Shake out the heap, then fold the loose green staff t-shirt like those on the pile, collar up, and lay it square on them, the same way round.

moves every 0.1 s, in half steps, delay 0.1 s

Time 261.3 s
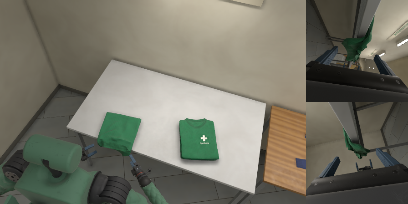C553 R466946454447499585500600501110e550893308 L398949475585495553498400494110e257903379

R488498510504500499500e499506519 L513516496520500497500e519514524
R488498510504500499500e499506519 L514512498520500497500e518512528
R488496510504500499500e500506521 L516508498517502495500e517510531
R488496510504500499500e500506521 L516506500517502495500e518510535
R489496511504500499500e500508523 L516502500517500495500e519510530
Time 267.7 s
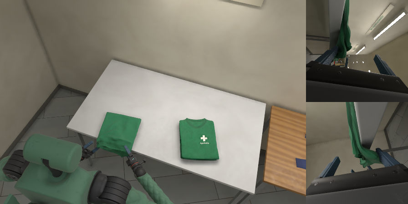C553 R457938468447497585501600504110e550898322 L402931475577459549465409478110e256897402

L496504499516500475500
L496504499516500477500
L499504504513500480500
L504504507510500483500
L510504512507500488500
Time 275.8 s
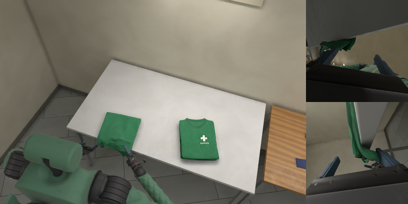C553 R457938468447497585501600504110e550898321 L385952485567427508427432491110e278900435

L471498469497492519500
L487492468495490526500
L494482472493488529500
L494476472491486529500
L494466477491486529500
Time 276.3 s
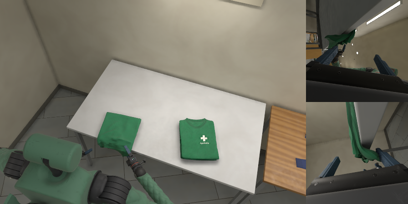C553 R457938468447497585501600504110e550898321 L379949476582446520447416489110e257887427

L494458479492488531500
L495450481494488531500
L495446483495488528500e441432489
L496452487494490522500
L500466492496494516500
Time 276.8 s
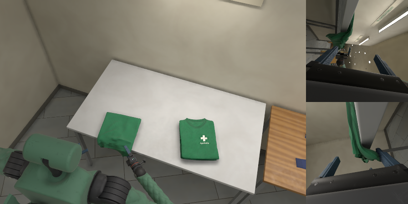C553 R457938468447497585501600504110e550898322 L377938472590469532471405490110e241872423

L501480496
hold
L501496498500500500500
L501498498
hold
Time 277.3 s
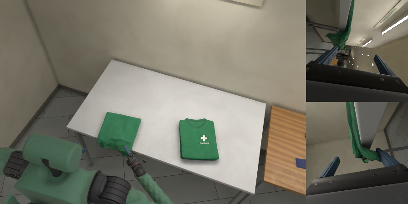C553 R457938468447498585501600504110e550898322 L377935471590474534476403491110e237867422

R501498498500500500460
R501500498500500500460
R503502495498500501460
R503504495498500501460
R503502495500500500460
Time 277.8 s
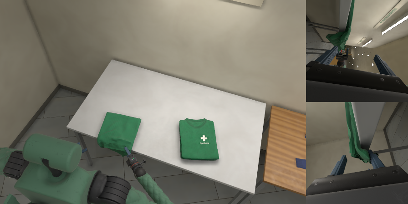C553 R457939468447498585501600502055e550897321 L377935471590474534476403491110e237867422

R503502495500500500460
R503502495498500501490
R501504496498500501495
R501502498
R501500498501500502492
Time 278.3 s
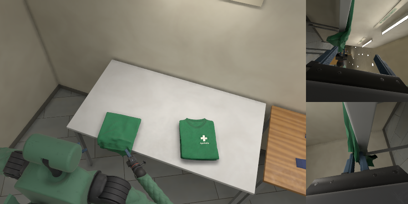C553 R457941467447499585501600501010e550897321 L377935471590474534476403491110e237867422

hold
hold
hold
hold
hold
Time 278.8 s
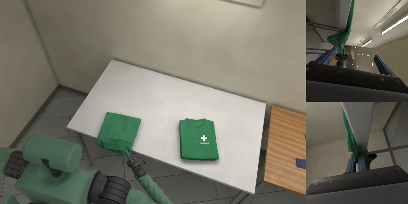C553 R457941467447499585500600502008e550897321 L377935471590474534476403491110e237867422

hold
hold
hold
R503496497
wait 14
L504482505498500507460
L506468513494498516460
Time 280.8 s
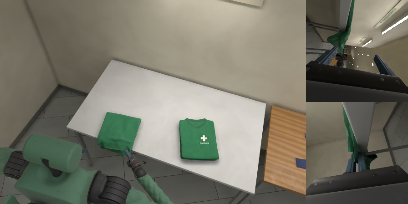C553 R457941467447499585500600502008e551897321 L377935472591475534476403491110e237867422

L509452525490498524460
L512446530489498528460
L512444534488498532460
R501498498 L513452534488498532460
L515458539488498532468
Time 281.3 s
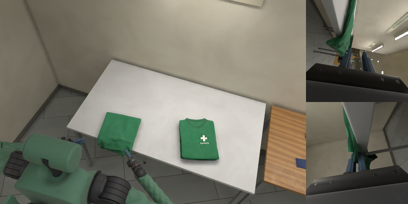C553 R457941467447499585500600502008e551897321 L380922480593501537501400501022e231854424

L515472539488498530500
L510484530492498523500
L507494519494498514500
L511498516495498512500
L514498515497500511500
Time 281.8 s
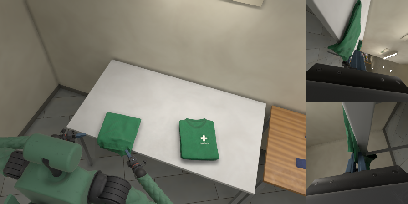C553 R457941467447499585500600502008e551897321 L383918489589526538524403510000e229852422

L510498514495500512500
L513498523494498514500e530600429
L517502533491498521500e548612441
L525504545489498526500
L535506552487496528500
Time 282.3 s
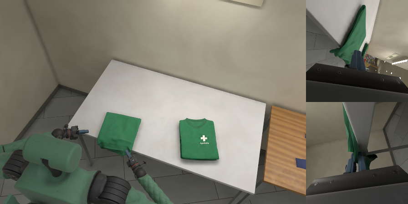C553 R457940466447499585500600502008e551897321 L388919497583543535539410517000e238875410

L546504560488496530500
L550504561488496530500
L554502560486498533500
L555504555486498533500
L552502554488498530500
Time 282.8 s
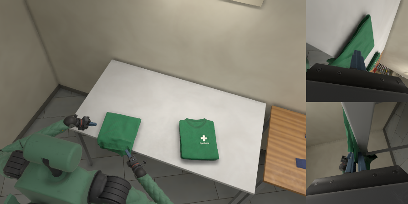C553 R457941467447499585500600502008e551897321 L401921514566569530563428529000e261890428

L547502551486498531500
L545502552487498528500
L543508550491498521500e585512568
L539524545495498514500e575516548
L537548544498498507500e569520531
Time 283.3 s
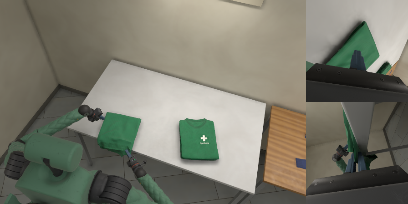C553 R458941467447499585500600502008e551897321 L413923528549584524575445536000e279893445

L533562537e556520516
L524554529e544516509
L515540517e533512506
L506518507e519508503
hold
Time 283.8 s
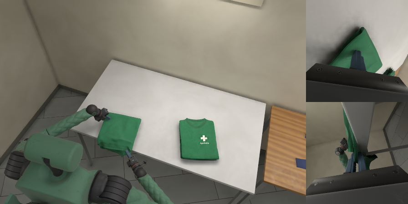C553 R458941467447498585500600502008e551897321 L420937536548585523576447537000e292898449

hold
hold
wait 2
L496498499
hold
hold
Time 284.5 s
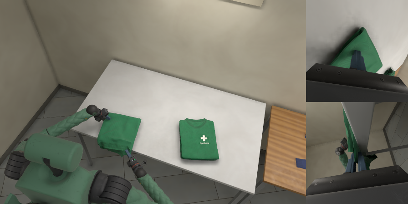C553 R458941467447498585500600502008e551897321 L420937536548585523576447537000e292898449

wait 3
L499500498
L498502499
L498502499
L498502499
L499502498
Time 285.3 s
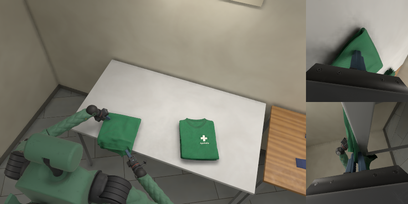C553 R458941467447498585500600502008e551897321 L420938536548585523576447537000e291898449

L499502498
hold
L498500499
L498500499
L499502498
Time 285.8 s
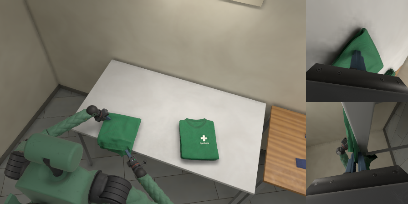C553 R458941467447498585500600502008e551897321 L420939536548585523576447537000e291898449

hold
hold
L498498501
L498500501
hold
hold
L499500498
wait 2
L498500499
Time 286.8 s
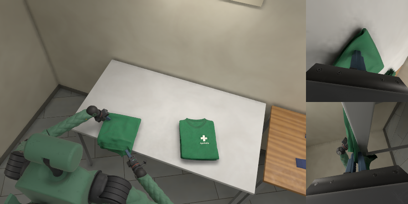C553 R458941467447498585500600502008e551897321 L420939536548585523576447537000e292898448

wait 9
L500502500
L502500501
L505500503
L507500504
L509500504
L509500504
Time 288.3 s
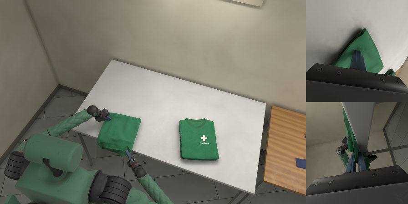C553 R458941467447499585500600502008e551897321 L421939537548585523576447537000e293898449

L510500506
L510500506
L510500506
L510500506
L510500506
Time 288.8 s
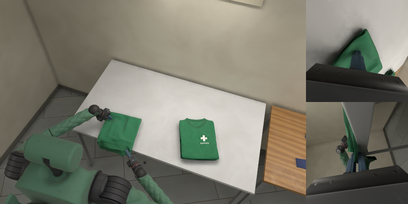C553 R458941467447498585500600502008e551897321 L424940538548585523576447537000e296898451

L509500504
L507500504
L505500503
hold
hold
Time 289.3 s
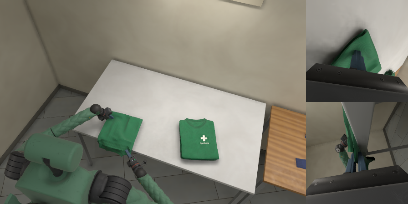C553 R458941467447498585500600502008e551897321 L426939540548585523576447537000e298899452

hold
L497478497
L492456494
L476442488
L456440477
L436444464e441482483
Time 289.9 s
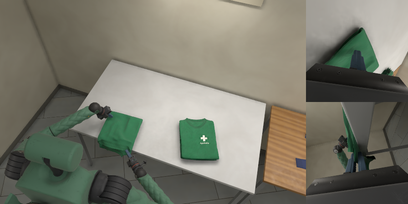C553 R458941467447498585500600502008e551897321 L423930538548585524576447537000e291895453

L420452451
L421466445
L432478448
L460490467
L487496491
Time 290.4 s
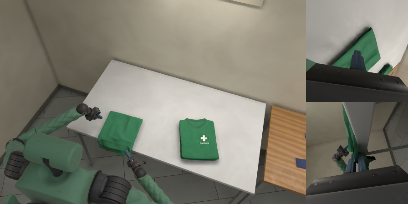C553 R457940467447499585500600502008e551897321 L404921525548585524576447537000e272889444

hold
L502498499
hold
hold
L499496496
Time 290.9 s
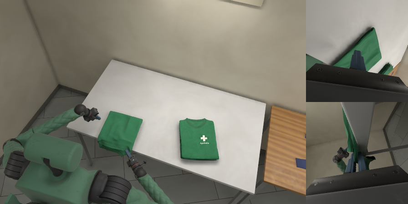C553 R458941467447499585500600502008e551897321 L404921525548585523576447537000e272889444

L499496496
hold
hold
L486494481503498487540
L473492462506496476540
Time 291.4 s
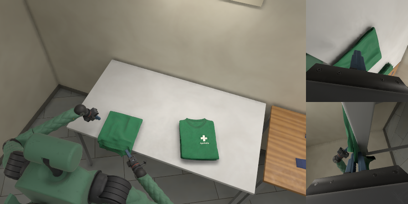C553 R458941467447499585500600501008e551897321 L403921524551583524574444537000e270889441

L466492451506496469540e441504423
L469492455508496469540
L471496456508494469540
L476496459506494469540
L477496461506494469536
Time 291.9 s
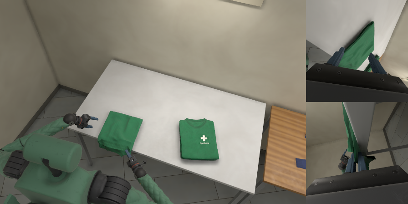C553 R457940467447499585500600502008e551897321 L395919513569566531555425536085e256889424

L479494460506496469500
L476496457508496469500
L478494456508494469500
L482494457506494469500
L484494459506496469500
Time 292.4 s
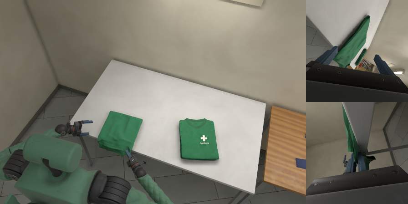C553 R457940467447499585500600502008e551897321 L389918501584539539526409533110e242882405

L487496462508498475500
L492500471507496481500e462424552
L490504472508496483500e468414573
L490522455517498485500e479440553
L498542434527502486500e498484521
